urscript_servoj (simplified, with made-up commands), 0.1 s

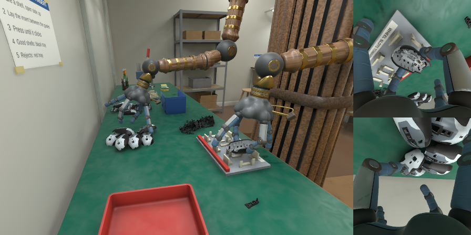R joints 10 3 -14 83 4 -57 -51, 690 -198 94, 48 8 -88, 51 78 35, 72, tips 0 -46 179, 140 0 163, 0 46 179, -146 0 157. L joints -12 -38 -7 117 -8 -69 -71, 275 158 83, 20 0 -98, 0 100 0, 55, tips 0 38 178, 116 0 177, 0 -37 178, -116 0 177. Torso joints 628. Camera 651 644 401, -23 -91 -35, -97 25 -1
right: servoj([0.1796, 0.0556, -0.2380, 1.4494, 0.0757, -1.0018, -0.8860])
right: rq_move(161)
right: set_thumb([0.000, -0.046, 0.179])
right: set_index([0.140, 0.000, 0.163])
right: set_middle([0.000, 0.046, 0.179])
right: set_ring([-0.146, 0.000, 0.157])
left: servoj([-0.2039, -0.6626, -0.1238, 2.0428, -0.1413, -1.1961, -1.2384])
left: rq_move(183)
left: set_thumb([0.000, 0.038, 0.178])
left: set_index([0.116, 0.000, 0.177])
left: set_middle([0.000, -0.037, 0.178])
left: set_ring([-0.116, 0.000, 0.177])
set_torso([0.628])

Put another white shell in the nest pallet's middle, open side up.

right: servoj([0.1779, 0.0564, -0.2389, 1.4482, 0.0709, -1.0031, -0.8764])
right: set_index([0.146, 0.000, 0.157])
right: set_ring([-0.146, 0.000, 0.158])
left: servoj([-0.2034, -0.6621, -0.1240, 2.0430, -0.1407, -1.1969, -1.2380])
left: rq_move(202)
left: set_thumb([0.000, 0.031, 0.175])
left: set_middle([0.000, -0.027, 0.174])
